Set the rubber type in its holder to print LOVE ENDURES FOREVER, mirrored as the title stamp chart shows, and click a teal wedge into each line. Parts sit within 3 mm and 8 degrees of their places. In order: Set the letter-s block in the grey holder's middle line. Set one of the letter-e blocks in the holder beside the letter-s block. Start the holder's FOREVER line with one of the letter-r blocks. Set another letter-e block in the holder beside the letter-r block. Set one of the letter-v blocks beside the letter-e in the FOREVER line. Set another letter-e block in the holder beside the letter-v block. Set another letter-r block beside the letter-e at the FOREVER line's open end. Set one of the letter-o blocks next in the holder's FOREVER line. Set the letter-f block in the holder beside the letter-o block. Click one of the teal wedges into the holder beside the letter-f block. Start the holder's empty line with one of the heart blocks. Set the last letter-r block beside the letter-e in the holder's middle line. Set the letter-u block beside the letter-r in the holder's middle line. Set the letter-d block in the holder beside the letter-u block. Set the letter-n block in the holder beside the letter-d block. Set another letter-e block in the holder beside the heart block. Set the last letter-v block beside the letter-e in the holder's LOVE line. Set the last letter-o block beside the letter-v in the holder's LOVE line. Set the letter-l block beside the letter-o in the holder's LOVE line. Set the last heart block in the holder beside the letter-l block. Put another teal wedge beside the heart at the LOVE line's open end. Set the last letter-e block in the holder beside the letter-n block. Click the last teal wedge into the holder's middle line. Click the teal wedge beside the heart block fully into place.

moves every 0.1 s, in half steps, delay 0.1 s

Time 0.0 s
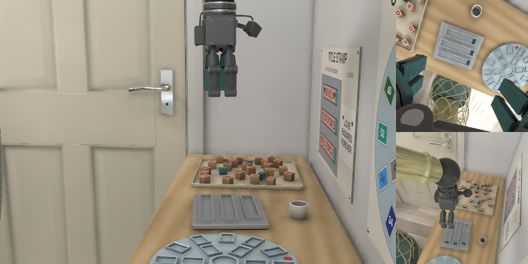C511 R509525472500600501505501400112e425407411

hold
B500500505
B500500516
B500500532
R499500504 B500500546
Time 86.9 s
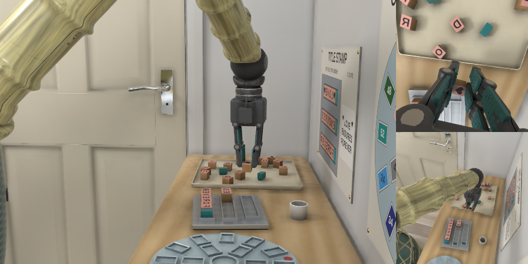C511 R527570510500600501599500483021e483457409

R489512421498474502500e501512419
R494510452498484502500e502510454
R497504479
hold
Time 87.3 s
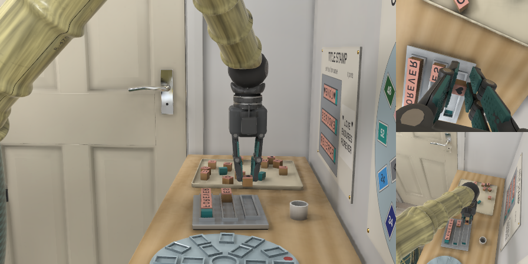C511 R525572495499600500600501500021e483458396

hold
hold
hold
R498500502
R497500504
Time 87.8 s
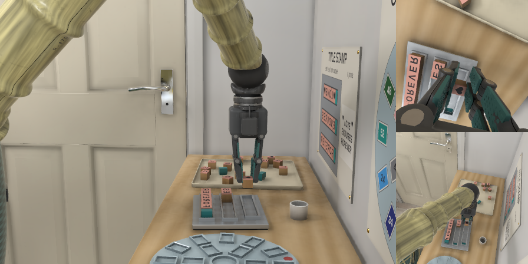C511 R525572494499600500600501500021e483458397

R497500504
hold
hold
hold
R500510500500498500500
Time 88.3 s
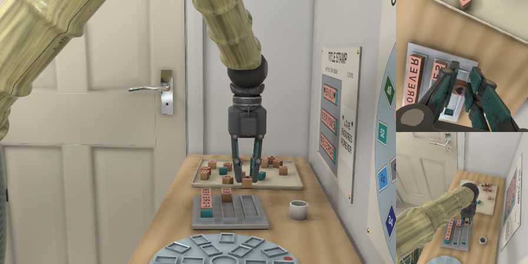C511 R524572495499600500600501500021e483458397

R502522500
R502526500
R500524502
R499520504500500498500
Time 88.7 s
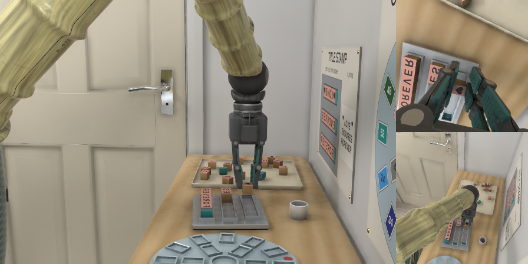C511 R525577495499600500600501501021e485460399

R499518506
R499514508
R499510508
hold
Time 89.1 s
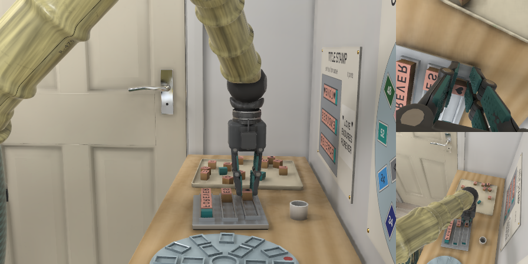C511 R525580496500600500600500501021e486460401

hold
R500500502500500500514
R500500502500500500507
hold
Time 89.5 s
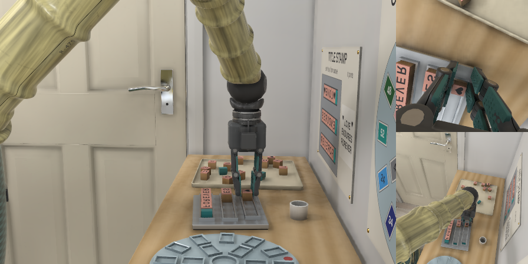C511 R525580497500600500600500501035e486460402

hold
hold
R500490500
R500478502
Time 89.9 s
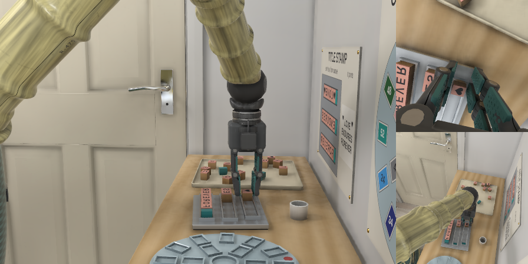C511 R525580496500600500600500501028e485460401

R497464506500496500500e494496489
R494458513500488500500e495496491
R487464530500472500500e501502504
R479472553500454500500e511508520
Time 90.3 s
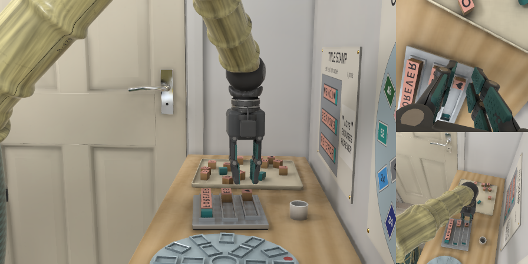C511 R523572500500600500599500511028e484459400

R467486578498434500500e524520540
R460496595500418500500e533530556
R454508604500410502500e538538565
R456514604500408502500e539542571
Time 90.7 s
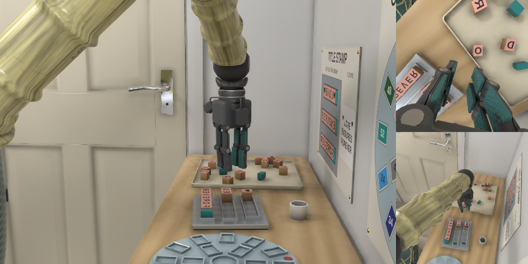C511 R515570518500600499578500563028e490465411

R460520595502418500500e533540568
R466522580502434500500e527536559
R475520555502454500500
R485518532502472500500
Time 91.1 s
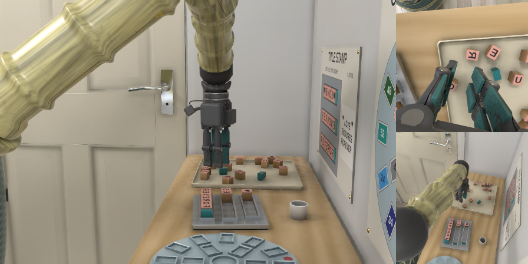C511 R508575535500600499538501593028e496472425

R494508513502486500500
R497500504
hold
R500500500
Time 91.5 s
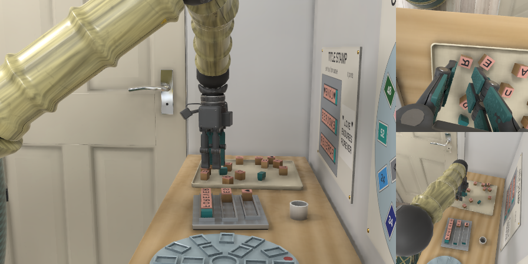C511 R507576537500600500532500595028e497473426

hold
hold
R500500498
R502500498
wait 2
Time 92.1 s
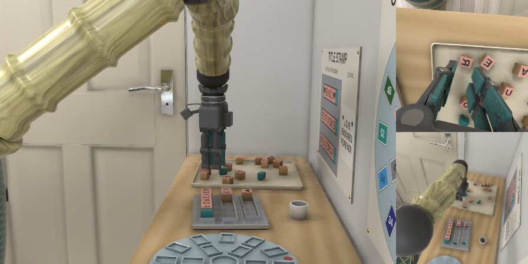C511 R507576537500600500532500595028e497473426

hold
R492502501
R486508502
R489512502
R496514501
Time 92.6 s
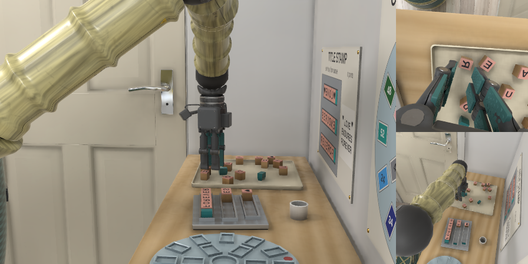C511 R505577537500600500532500595028e497473426

R500518500
R500522500
R500518502
R498512502500498500491
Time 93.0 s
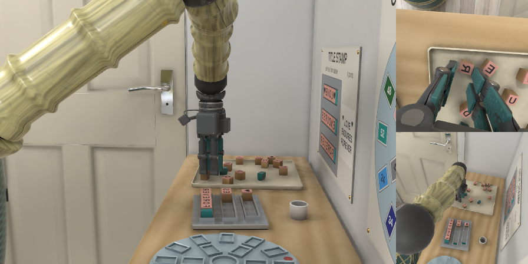C511 R505581537500600500532500595028e497474428

R498504500
hold
R500500500500500500496
R500498500
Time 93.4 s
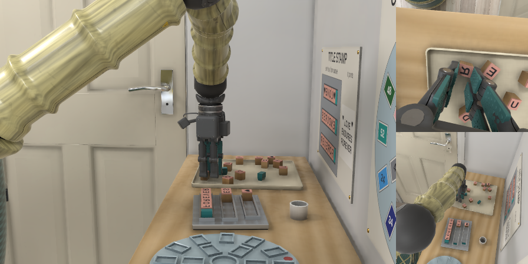C511 R505582537500600500531500595021e498475428

R500486500
R500472500e496494489
R500454498500502500500e492488485
R501446492500506500500e487480480
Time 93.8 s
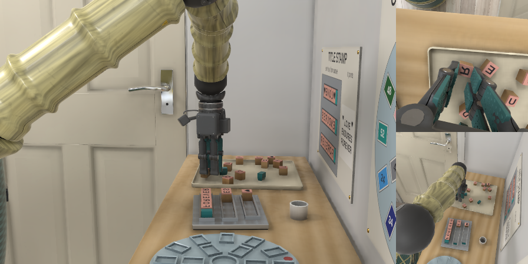C511 R505578537500600500531500595021e497473426

R504450474500518500500e483474467
R506464452500530500500e482472452
R511482423500546500500e479470434
R513492401500560500500e473468418
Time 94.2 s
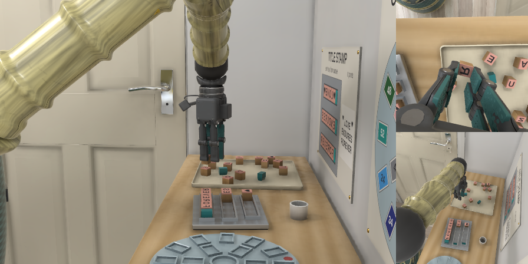C511 R506569530500600501547499589021e492467415

R514498381500572500500e465466405
R516500369500580502500e458466400
R518502367498582502500e456468401
R518504371498578500500e454474409
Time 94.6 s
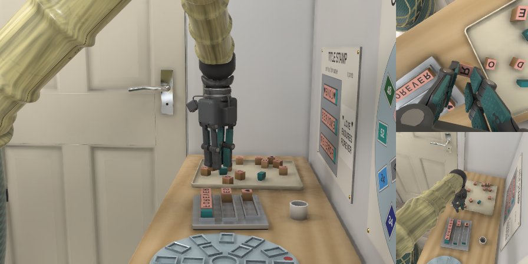C511 R510569504500600501586500551021e484460394

R514510391498566500500
R511512413498552500500
R508510440498536502500
R506506464498522500500
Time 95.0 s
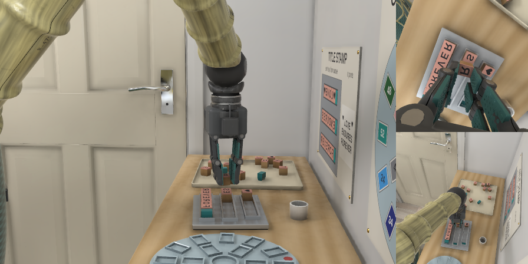C511 R513571482500600501600500508021e477457380

R503504484498510500500
R500502498498504500500
hold
hold
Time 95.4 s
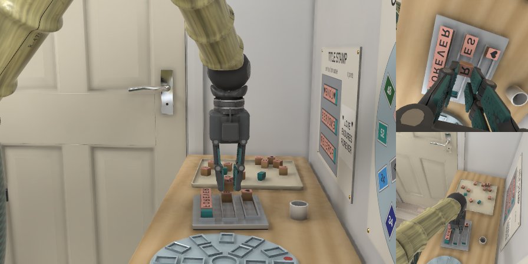C511 R514572479500600500600500501021e476456380

R497510504498500500500
R495522505
R497526506498500502500
R499524504
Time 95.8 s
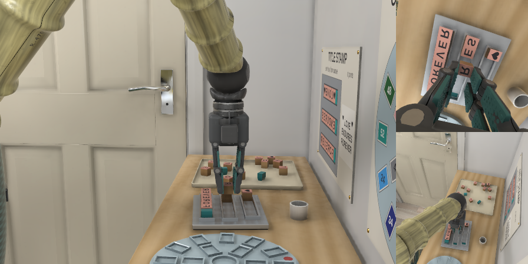C511 R513575480500600499600500501021e477456383

R499520506500500500500e512510510
R499518508
R499514506
R499510504
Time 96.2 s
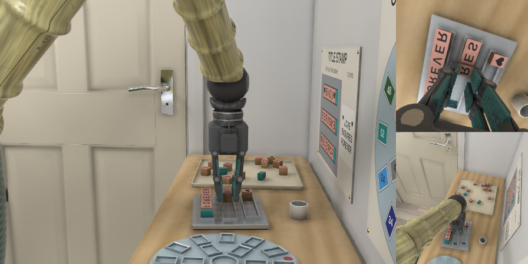C511 R513579481500600499600500501021e480458385

R500506502
hold
hold
R500500502500500500515
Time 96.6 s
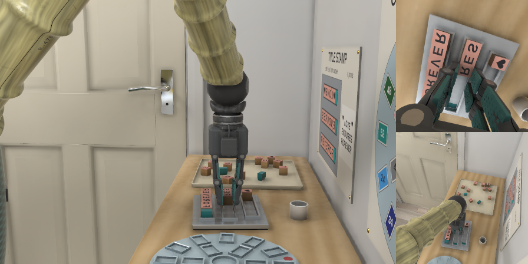C511 R513580481500600499600500501021e480458386

R500500502500500500509
hold
hold
hold
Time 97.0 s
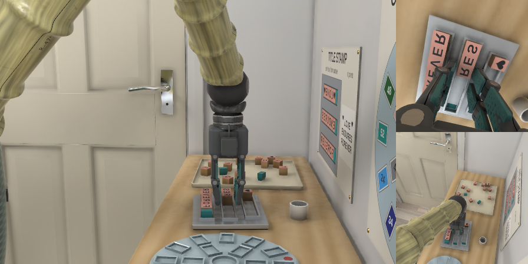C511 R513580481500600499600500501030e480458386

hold
R498494500
R498484500
R499472504
R502462512
R503462533500502500500
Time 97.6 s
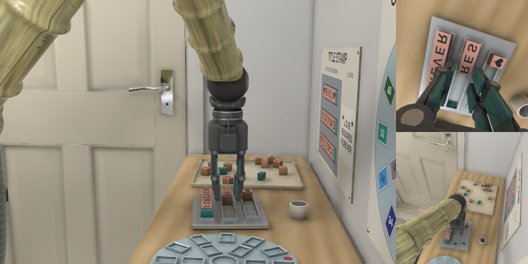C511 R513576481500600499600500501030e478456385

R503468557500506500500e503490545
R507480588500510500500e513492577
R509492615500512500500e518496609
R511500630500512500500e518500623
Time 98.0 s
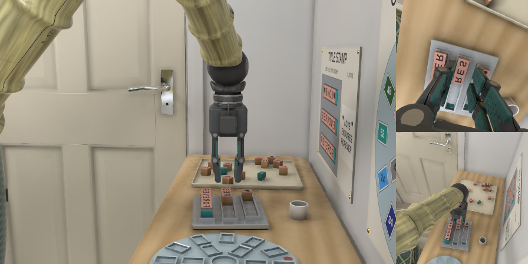C511 R514570496499600499600500495030e480454401

R510500635500514498500e515508626
R509500639502514498500
R509502641502514498500
R511504642502514498500
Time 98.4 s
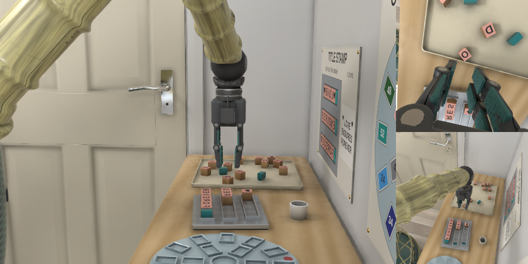C511 R516570525499600499599500485030e482457429

R509508639502512498500e506534621
R509516629502512498500
R509524613502512498500
R508522586502508498500
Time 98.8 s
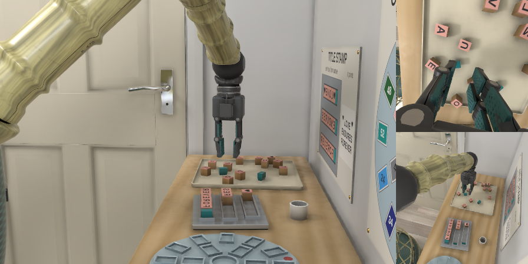C511 R518573554499600499597500476030e483465454

R505518556504506499500
R504510527
R503504509
R502500500500500500500
